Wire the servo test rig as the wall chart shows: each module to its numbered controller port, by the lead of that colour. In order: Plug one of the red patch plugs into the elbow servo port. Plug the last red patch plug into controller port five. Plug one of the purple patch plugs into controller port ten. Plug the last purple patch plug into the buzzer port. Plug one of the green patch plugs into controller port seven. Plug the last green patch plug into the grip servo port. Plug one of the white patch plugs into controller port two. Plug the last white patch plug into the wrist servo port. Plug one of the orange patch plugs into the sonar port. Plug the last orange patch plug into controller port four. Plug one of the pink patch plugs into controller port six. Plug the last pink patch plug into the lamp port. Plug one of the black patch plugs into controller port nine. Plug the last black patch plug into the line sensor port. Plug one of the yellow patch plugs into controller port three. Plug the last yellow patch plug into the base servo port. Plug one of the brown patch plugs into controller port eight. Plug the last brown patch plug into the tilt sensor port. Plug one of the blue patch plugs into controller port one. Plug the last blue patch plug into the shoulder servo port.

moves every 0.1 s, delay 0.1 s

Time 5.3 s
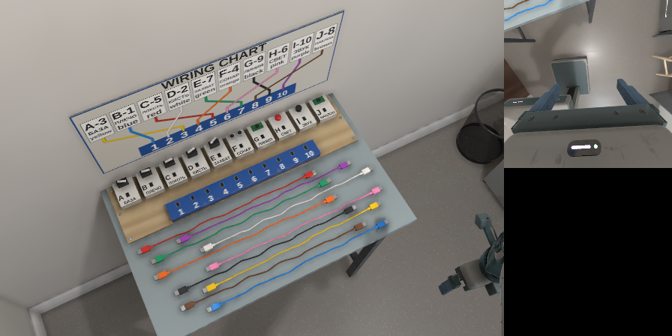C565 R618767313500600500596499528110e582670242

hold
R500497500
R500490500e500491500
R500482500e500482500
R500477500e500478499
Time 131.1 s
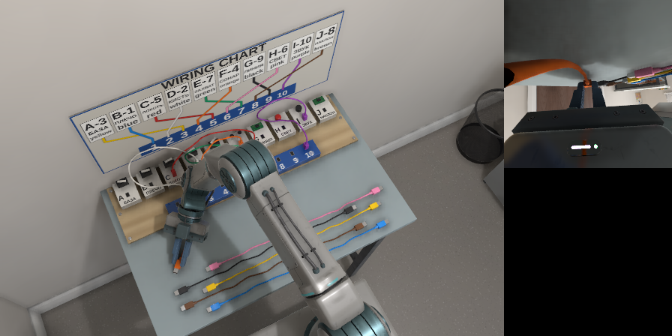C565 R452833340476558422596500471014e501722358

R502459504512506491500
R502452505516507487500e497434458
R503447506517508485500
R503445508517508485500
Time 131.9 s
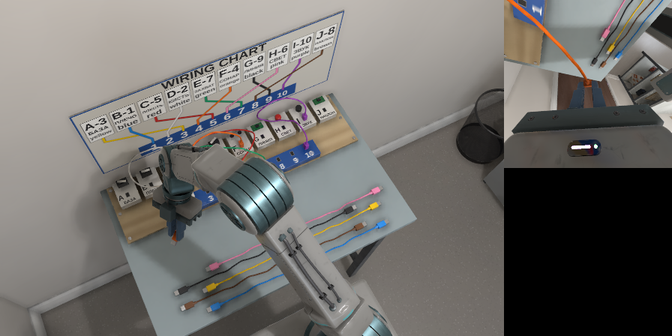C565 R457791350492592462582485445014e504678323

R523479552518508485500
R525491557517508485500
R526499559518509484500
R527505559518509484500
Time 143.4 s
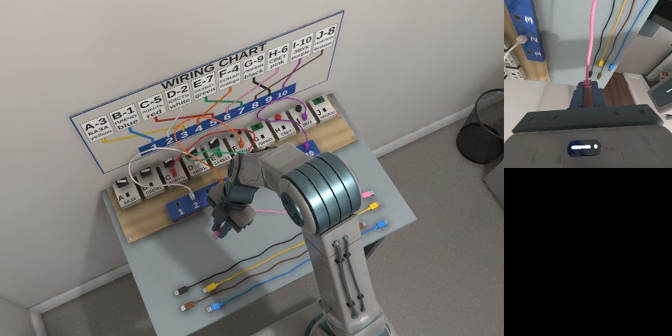C565 R483790354475594477571501429014e526666320

R515489558514498485500
R515495560515500485500
R516497560515505484500
R516499560515511484500
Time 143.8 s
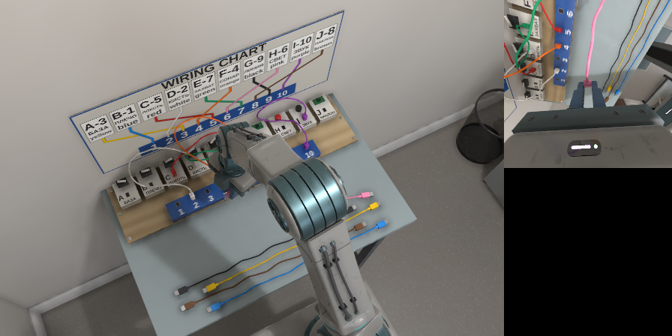C565 R490787379497600497570500429014e519669321

R516502560514514484500
R516509557513516483500
R514523548513514482500
R512538536512510482500
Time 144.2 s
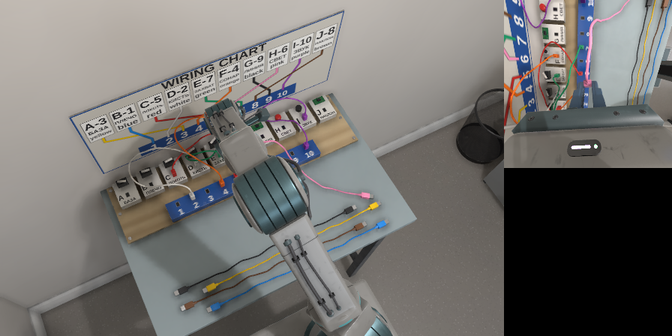C565 R496791402522597513553499415014e504681327

R509548520511506482500
R506552509511504482500
R504549503510503483500
R503543501508502486500
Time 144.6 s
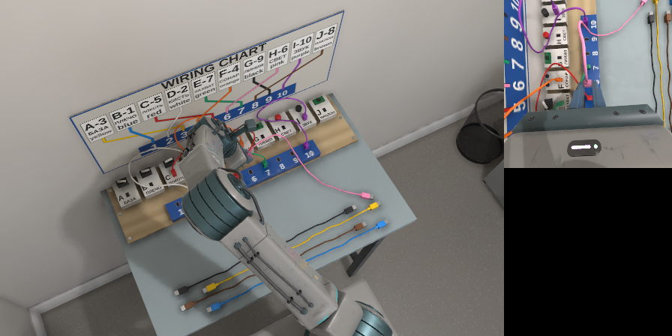C565 R499811407546585524546500411014e482703328

R503533501504501492500
R502523500
R501512500
R500505500500500500500
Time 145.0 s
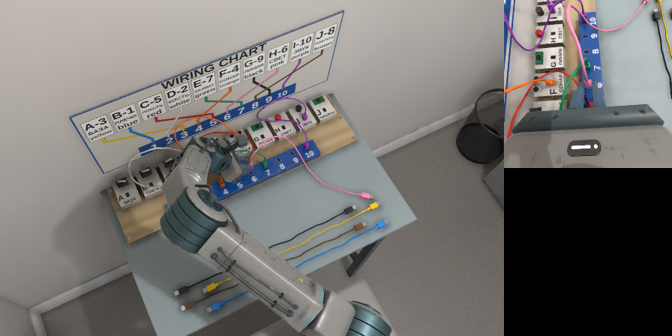C565 R500822407553581526545500411014e476714328

hold
hold
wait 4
R501503500
R502506500501501500500
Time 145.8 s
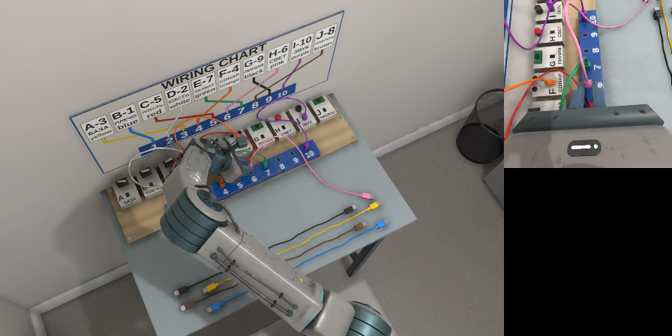C565 R500822407553581526545500411014e476714328

R502507500
R501506500
R500505500
R500505500
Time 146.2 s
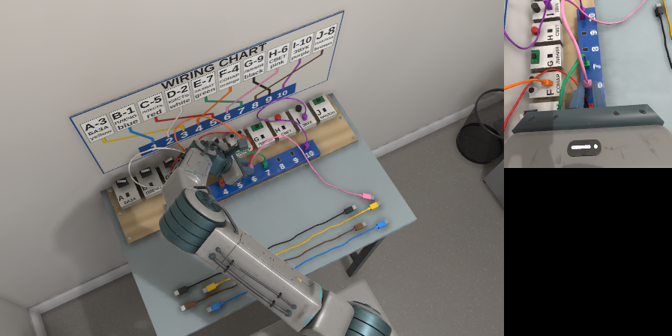C565 R500825407553581527545500411014e475716329

R500506500
R500508500
R500509500
R501511500
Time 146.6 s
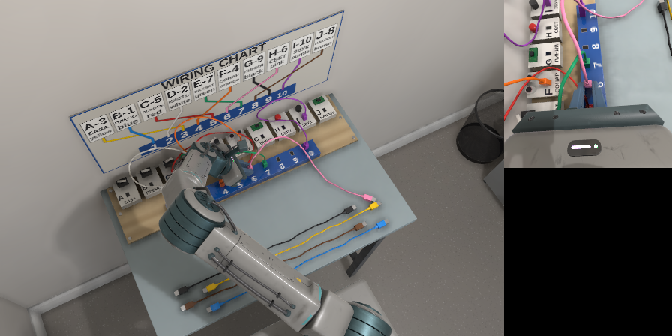C565 R500827407553580527545501411014e475718329

R501511500
R501512500499500501500
R501511500
hold
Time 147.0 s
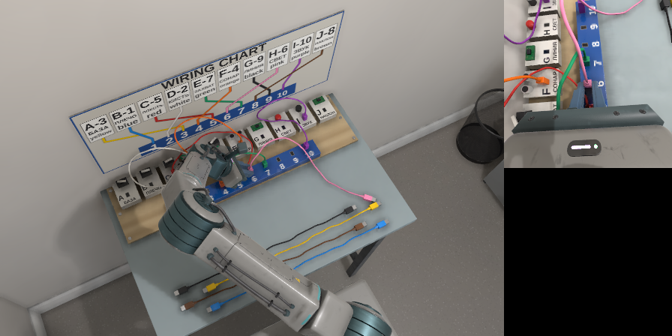C565 R500829407553580527545501410014e474720330

hold
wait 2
R501503500
R501499500
R501498500
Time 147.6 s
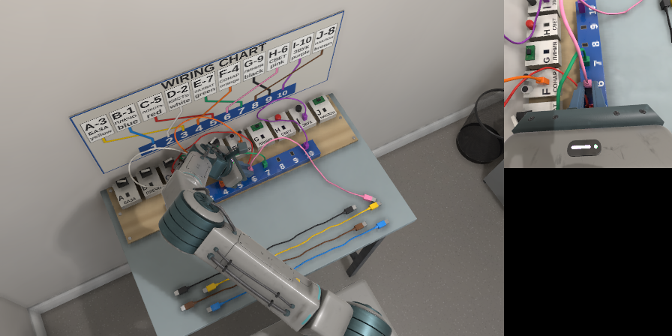C565 R500829407553581526545500411014e475719330

hold
hold
R500500500500500500500
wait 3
R500500500500500500510
